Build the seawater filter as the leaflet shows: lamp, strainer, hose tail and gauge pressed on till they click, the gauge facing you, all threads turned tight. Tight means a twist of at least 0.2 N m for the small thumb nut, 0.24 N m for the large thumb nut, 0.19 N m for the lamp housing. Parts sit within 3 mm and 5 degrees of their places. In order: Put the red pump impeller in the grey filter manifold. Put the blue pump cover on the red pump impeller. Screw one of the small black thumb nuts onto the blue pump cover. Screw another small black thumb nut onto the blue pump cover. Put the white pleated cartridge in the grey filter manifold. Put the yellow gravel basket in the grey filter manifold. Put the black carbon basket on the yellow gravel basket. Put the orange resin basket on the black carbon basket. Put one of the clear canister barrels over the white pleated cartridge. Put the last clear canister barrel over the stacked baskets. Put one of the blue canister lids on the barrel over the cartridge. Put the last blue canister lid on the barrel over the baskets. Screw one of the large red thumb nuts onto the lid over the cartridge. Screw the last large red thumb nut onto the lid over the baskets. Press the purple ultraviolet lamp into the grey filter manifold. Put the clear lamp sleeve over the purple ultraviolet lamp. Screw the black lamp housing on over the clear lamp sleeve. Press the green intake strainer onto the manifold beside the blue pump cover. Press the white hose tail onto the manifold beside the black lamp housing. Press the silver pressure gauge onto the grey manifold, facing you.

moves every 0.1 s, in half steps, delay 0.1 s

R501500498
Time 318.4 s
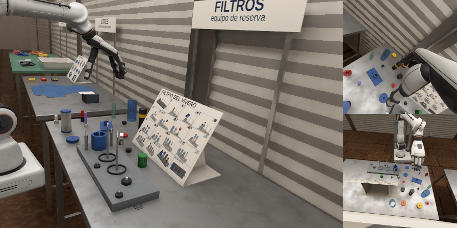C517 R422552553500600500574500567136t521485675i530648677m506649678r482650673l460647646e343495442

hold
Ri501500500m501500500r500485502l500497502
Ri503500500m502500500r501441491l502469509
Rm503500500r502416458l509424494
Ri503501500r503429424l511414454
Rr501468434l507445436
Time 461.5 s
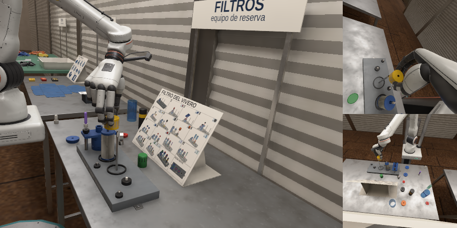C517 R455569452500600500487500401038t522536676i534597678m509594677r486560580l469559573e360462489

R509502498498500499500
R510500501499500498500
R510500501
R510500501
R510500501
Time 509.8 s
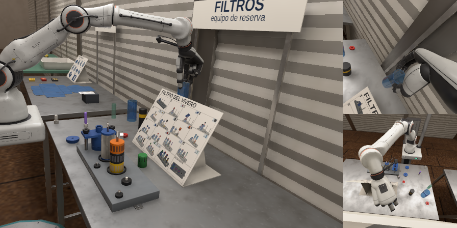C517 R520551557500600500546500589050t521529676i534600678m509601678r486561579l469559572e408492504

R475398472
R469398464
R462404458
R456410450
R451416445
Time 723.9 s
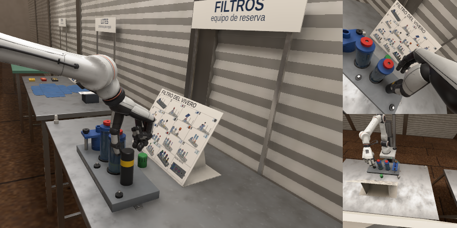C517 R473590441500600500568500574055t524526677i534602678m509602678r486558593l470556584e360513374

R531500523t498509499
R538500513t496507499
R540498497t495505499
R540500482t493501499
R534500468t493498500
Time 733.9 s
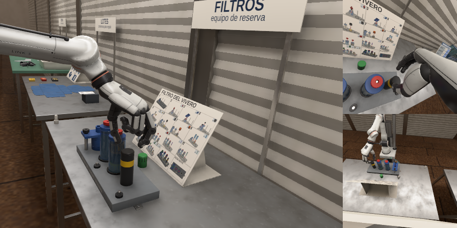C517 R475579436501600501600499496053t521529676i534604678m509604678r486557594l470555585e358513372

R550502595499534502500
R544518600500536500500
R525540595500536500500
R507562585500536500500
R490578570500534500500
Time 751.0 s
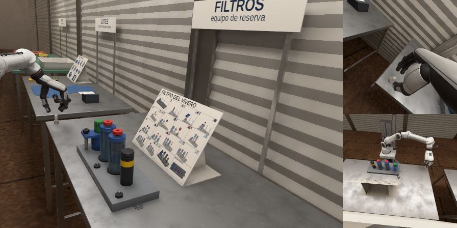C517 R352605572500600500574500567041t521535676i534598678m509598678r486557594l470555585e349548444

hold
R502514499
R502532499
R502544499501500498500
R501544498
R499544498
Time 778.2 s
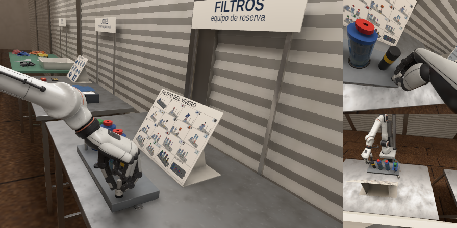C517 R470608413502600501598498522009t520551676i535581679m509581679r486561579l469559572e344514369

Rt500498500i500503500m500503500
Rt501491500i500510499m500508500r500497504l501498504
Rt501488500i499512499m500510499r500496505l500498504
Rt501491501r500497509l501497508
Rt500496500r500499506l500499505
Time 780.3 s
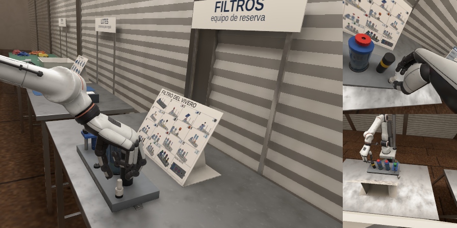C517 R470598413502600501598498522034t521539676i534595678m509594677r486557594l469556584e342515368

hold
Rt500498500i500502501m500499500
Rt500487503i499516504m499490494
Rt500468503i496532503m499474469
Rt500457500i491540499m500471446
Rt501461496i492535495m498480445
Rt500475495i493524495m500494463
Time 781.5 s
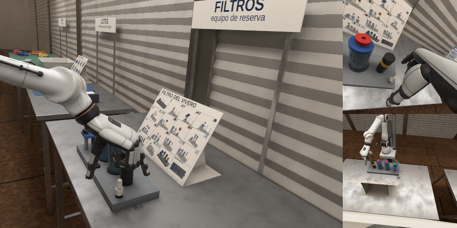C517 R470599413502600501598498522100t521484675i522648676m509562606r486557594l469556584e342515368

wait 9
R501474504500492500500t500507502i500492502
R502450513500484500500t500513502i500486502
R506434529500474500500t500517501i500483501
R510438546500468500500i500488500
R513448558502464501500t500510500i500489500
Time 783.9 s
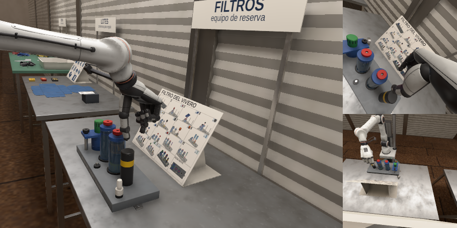C517 R477579449500600500551500586036t521525677i522603678m509562605r486557593l469556584e370513378

R508502559504464501500t500499500i499506501m500500502r500500502l500500502
R506502558502464501500l500500501
R506504560502464501500
R503504563502464501500
R502506565502464501500
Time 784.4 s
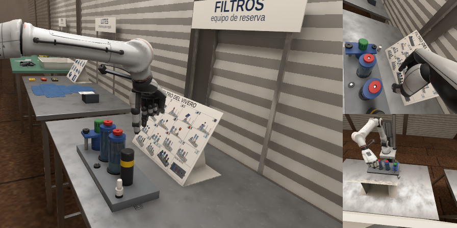C517 R479579465500600500519500598033t522529676i521604678m509562605r486557594l470555585e386517387

R497508568502464501500
R494512571502464501500
R485516581502464501500
R477520587502466501500
R466528588502476501500
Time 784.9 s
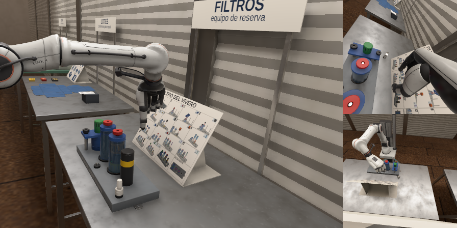C517 R479582485500600500484500599033t522528676i521605678m509562605r486557594l470555585e402526399

R456534587502488501500
R445538578502496501500
R436542571
R434542562
R438538555
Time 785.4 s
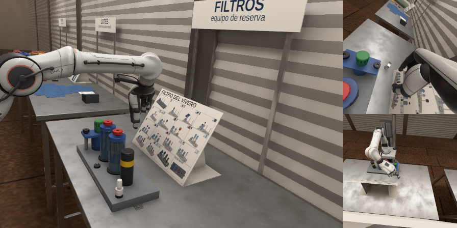C517 R466592508499600499471501596033t522528676i521605678m509562606r486557594l470555585e403532411

R449532546
R459526536
R468520524
R477512516
R488504507
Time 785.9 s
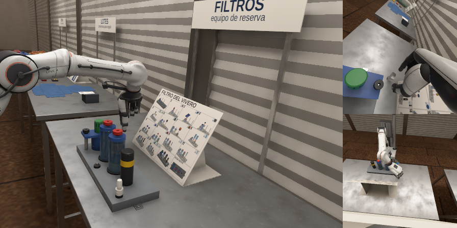C517 R453601520500600499472501596033t522528676i521605678m509562606r486557594l470555585e398531415

hold
hold
hold
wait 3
R499496496
hold
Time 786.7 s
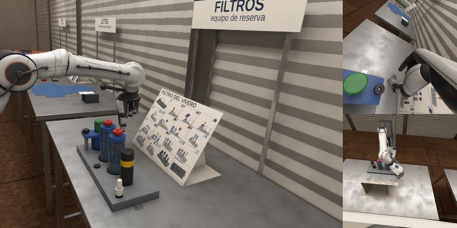C517 R452602522500600500472500596033t522528676i521605678m509562606r486557594l470555585e397531415

hold
hold
R499514498
R496532499501498498500
R496540499
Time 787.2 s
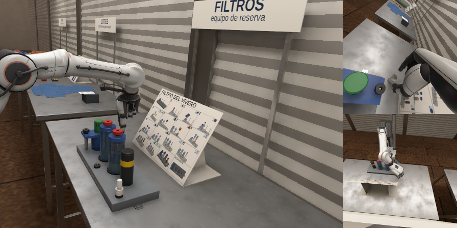C517 R452604522500600500472500596033t522528676i521605678m509562606r486557594l470555585e397531415

R499536498t500502501i500498500
R499530498t500505500i500495499m500500499r500500499l500500499
R499522498500500500500t500502500i500498500m499500500l501500500
Rm500500501
Rm500500501
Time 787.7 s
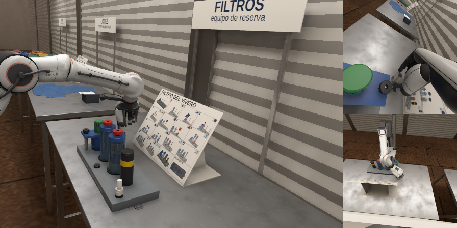C517 R451613522500600500471500596029t522532676i522602678m508562605r486557593l470555584e398532416

hold
R499498498t500504500i500495500
hold
Rt500504500i500494500
Rt500504500i500494500
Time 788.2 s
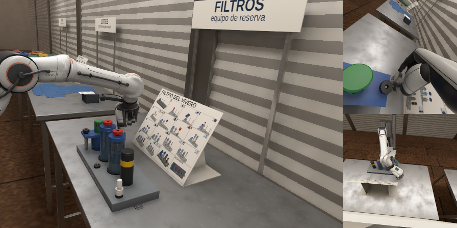C517 R451613522500600500471500596025t522534676i522599678m509561606r486557593l470555584e398531416

Ri499494500
Rt499503500i499494499
Rt499500500i500498499
Rt500508498i501491497m500500498r500500499l500500499
Rt502517496i503483496m500499495r500500496l500500496
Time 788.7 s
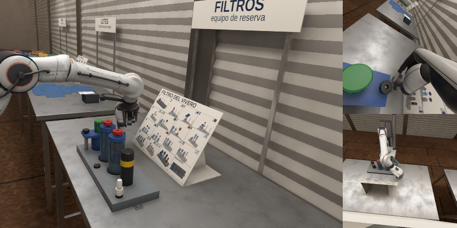C517 R451613522500600500471500596021t521536677i521594678m509561606r486557593l470555584e398531416

Rt502523494i503478494
Ri503479494m500500495r500500496l501501496
Rt502523494i503479494m500500495r500500496l501501496
Rr500500496
Rm500500496r500501496l500501497
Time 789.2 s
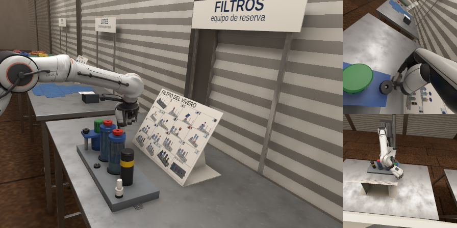C517 R451613522500600500471500596018t521538676i522592678m509561598r486557587l470556578e398531416

Rt502522494m500500496r500501496l500501497
R499484498500498500500
R498460499500496500500m500500496r499501496l500501497
R483446510500492500500
R457446527500482500500m500501497r499502498l500501498
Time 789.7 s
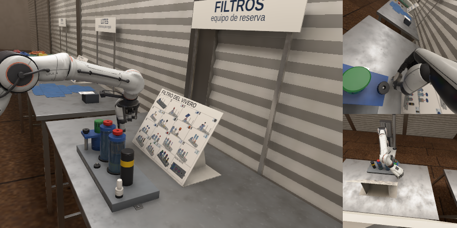C517 R451608522500600500469500595017t522538676i522593678m509561592r486558582l470558574e398531415

R436466542500476500500
R430492547500474500500m500502498r500502499l500501499
R436514542499478502500
R449526533499482502500
R467528520501488502500
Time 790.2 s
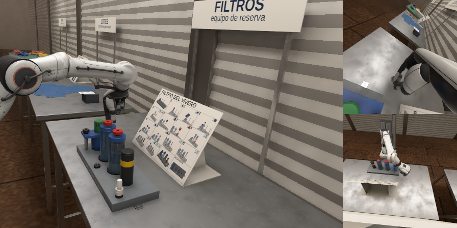C517 R435604534500600499450501587019t522538676i522593678m509563589r486560580l469560572e396535423

R483526510502494501500
R491518502502496501500
hold
hold
hold
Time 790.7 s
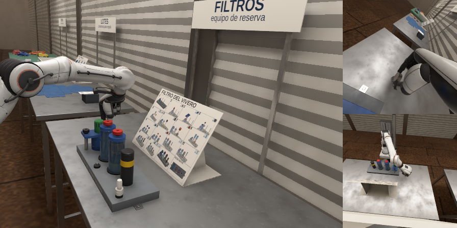C517 R431610536500600500446500584019t522538676i522593678m509563589r486560580l469560572e396537426

hold
hold
R498500499499500498500
R496502501495500495500
R494504500494500492500
R496506501
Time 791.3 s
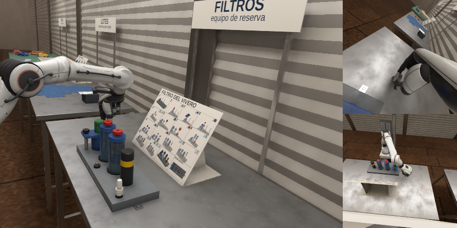C517 R431610536503600498446503584019t522538676i522593678m509563589r486560580l469560572e395538426

R496506499499500496500
R499506498
R499506498
R499506498
R499508498
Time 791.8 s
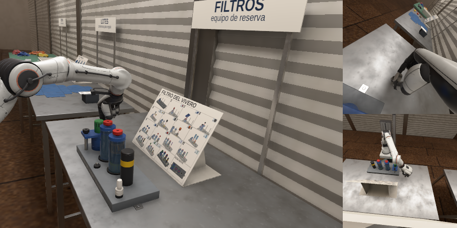C517 R430613536505600496446506584019t522538676i522593678m509563589r486560580l469560572e394537427

R499508498
R499496498t504522494m500501500r499501499
hold
hold
hold
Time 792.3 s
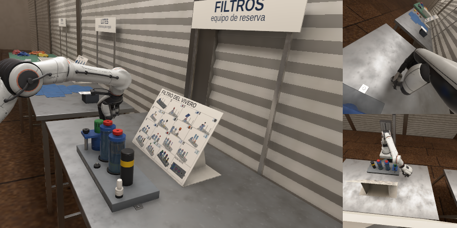C517 R430613537505600496446506584019t523538676i522593678m509564589r485561579l469560572e394538427

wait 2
Rt501515497i502485496
Rt500504499i500495499
Rt500499500i500501500
Rt500499500i500502500
Rt500499500i500502500
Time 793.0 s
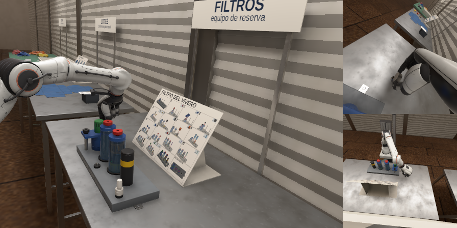C517 R430613537505600496446506584021t523537676i522594678m509564589r485561579l469560572e394537427

Rt500498500i500502500
Rt500494500i500507500m500499503r500499502l500499502
Rt499491500i500509500m500498509r500498506l501498505
Rt499494500m500497511r500498505l502496506
Rt499497500m500499510r500498509l501499505
Rm500500507l500500505
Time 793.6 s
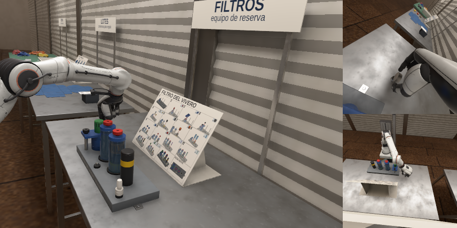C517 R430613537505600496446506584033t522528676i522604678m509562597r485559584l469557577e394537427

Rm499501505r500499506l500500504
hold
Rr500500503l501500502
Rm500500501l501500502
hold
Rl500499501
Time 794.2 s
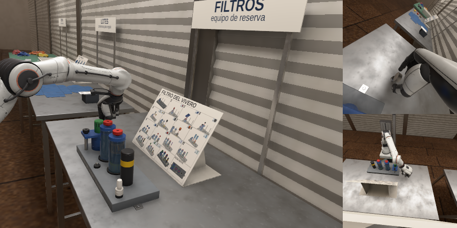C517 R430613537505600496446506584034t522528676i522605678m509562605r486557594l470556583e394537427

R501494498l500499501
R501476498
R499458496
R497458495506500493500
R495470495513500485500
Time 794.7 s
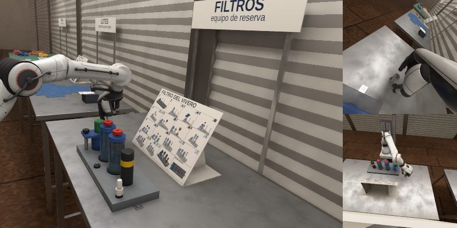C517 R430607537506600497446506584034t522528676i522605678m509562605r486557594l469555584e394537426

R493482494517498478500
R494488492520498474500
R494492492522498473500
R494492492522498473500
R492494491520498474500
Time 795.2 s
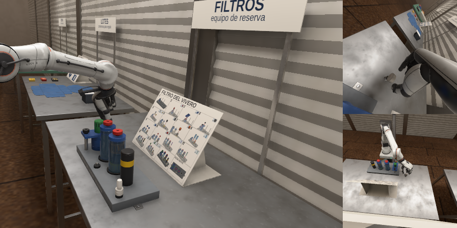C517 R430604537527595514446503584034t521528676i522605678m509562605r486557594l469555584e385526415

R495496490520498474500
R495494490522498473500
R495494488519498476500
R496496491512498487500
R499498496504500495500
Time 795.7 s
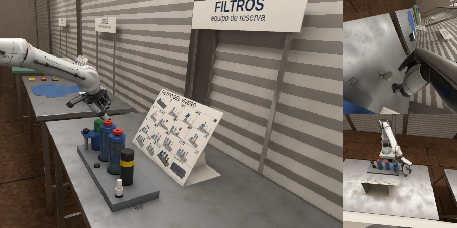C517 R430602535547583531445500583034t521528676i522605678m509562605r486557594l469555584e376519403

hold
hold
hold
R499514498500502500500
R500532500502506501500
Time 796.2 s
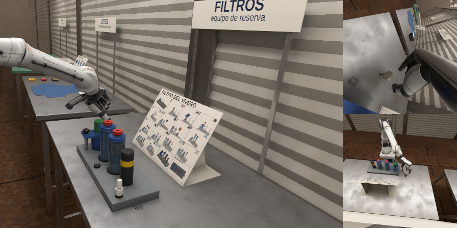C517 R430602536548582531445500584034t521528676i522605678m509562605r486557594l469555584e376518402

R500542500502506501500
R499538498t500502500i500497500
R499532498t500505500i500494499m500500499r500500499
R499522498t500502500i500498500m500500501r501500500
Rt500505499i500494499m500500499r500500499l501500499
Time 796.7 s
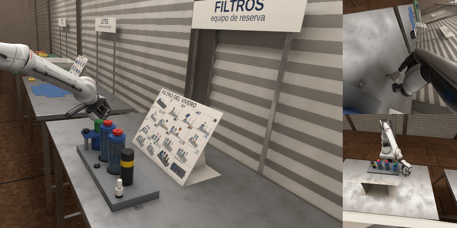C517 R430613536548582530448499585030t522531676i522602678m509562605r486557594l469555584e376519405

R499500496t499499500i499501500m500500501r500500501l501500500
hold
R501498498t500500501i499499501
Rt500504500i500496500
Ri500495500
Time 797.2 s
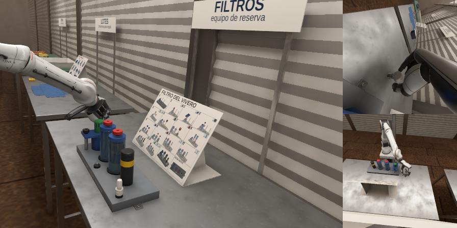C517 R430613536548582530448499585029t521532677i521601678m509562606r486557594l470555584e377519405

Rt500505500i500493500r500500499
hold
Rt500503500i500494500
Rt500499500i500497499
Rt501508498i501490497m500500498r500500498l500500499
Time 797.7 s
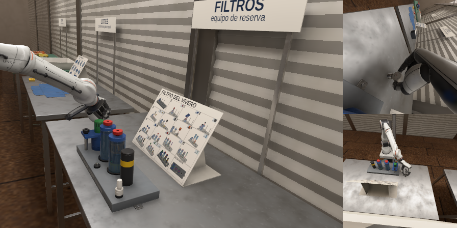C517 R430613536548582530448499585021t521536677i522595679m509562606r486557594l470555584e377519405

Rt501517496i502483495m500499495r500500496l501500496
Rt502524494i503479494r500500496
Rm500500495r500500496l501501496
Ri503479494m500500495r500500496l501501496
Rr500500496
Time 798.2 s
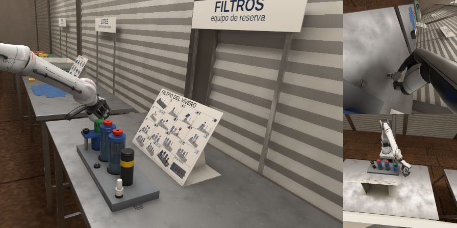C517 R430614536548582530448499585018t521538676i522593678m509561600r486557589l470556580e377519405

Rm500500496r500501496l500501497
Rm500500496r500501496l500501497
R499492498
R499472496m500500496r499501496l500501497
R500444494
